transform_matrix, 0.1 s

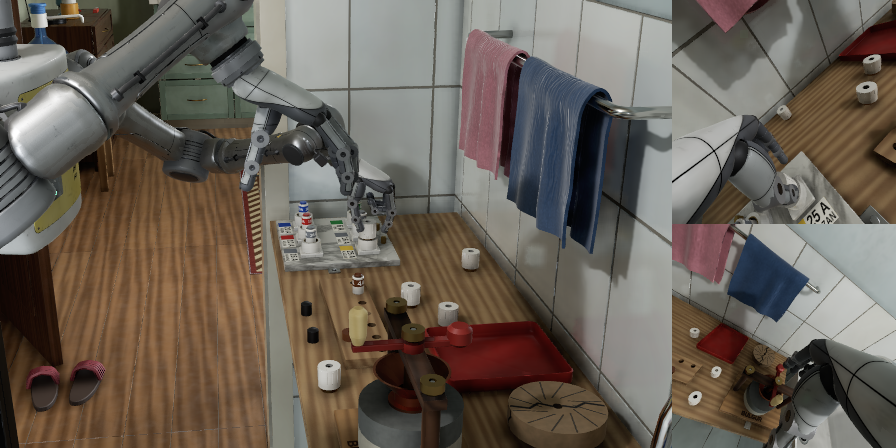R 535 -295 1167, 0 1 -100, 100 0 0, 104, tips 9 -10 133, 25 112 135, 7 113 135, -11 113 131. L 632 371 858, 0 -1 -100, -100 2 0, 19, tips 14 -25 134, 17 -74 135, 7 -47 80, -11 -44 71. Base. Camera 629 -1319 1492, -4 94 -35, 100 4 0
right matrix: 0.000 1.000 -0.001 0.535 1.000 0.000 0.005 -0.295 0.005 -0.001 -1.000 1.167; gripper: 0.104; thumb: 0.009 -0.010 0.133; index: 0.025 0.112 0.135; middle: 0.007 0.113 0.135; ring: -0.011 0.113 0.131
left matrix: -0.020 -1.000 -0.001 0.632 -1.000 0.020 -0.008 0.371 0.008 0.001 -1.000 0.858; gripper: 0.019; thumb: 0.014 -0.025 0.134; index: 0.017 -0.074 0.135; middle: 0.007 -0.047 0.080; ring: -0.011 -0.044 0.071
base: 0.000 0.000 0.000

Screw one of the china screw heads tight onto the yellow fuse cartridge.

right matrix: 0.000 1.000 -0.002 0.536 1.000 0.000 0.001 -0.290 0.001 -0.002 -1.000 1.168
left matrix: -0.027 -1.000 0.000 0.624 -1.000 0.027 0.004 0.388 -0.004 0.000 -1.000 0.856; gripper: 0.020; thumb: 0.014 -0.023 0.135; index: 0.017 -0.069 0.135
base: 0.000 0.000 0.003
